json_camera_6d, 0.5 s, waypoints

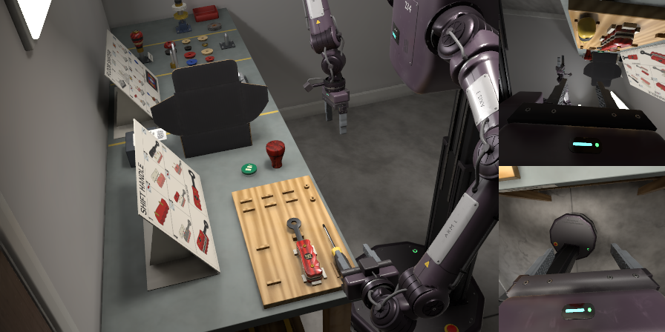R 287 -141 1615, 12 87 47, -23 -44 87, 110. L 236 199 1106, -18 -42 89, -97 20 -10, 56. Base. Camera 1851, -10 -78 -62
{"right": {"position": [0.287, -0.141, 1.615], "rotation": [-0.966, 0.210, -0.149, -0.229, -0.438, 0.869], "gripper": 0.110}, "left": {"position": [0.236, 0.199, 1.106], "rotation": [0.139, 0.885, 0.445, -0.974, 0.203, -0.098], "gripper": 0.056}, "base": [0.000, 0.000, 0.000]}

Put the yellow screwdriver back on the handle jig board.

{"right": {"position": [0.287, -0.141, 1.615], "rotation": [-0.966, 0.210, -0.149, -0.229, -0.438, 0.869], "gripper": 0.110}, "left": {"position": [0.235, 0.197, 1.103], "rotation": [0.138, 0.883, 0.448, -0.975, 0.201, -0.097], "gripper": 0.056}, "base": [0.000, 0.000, 0.000]}
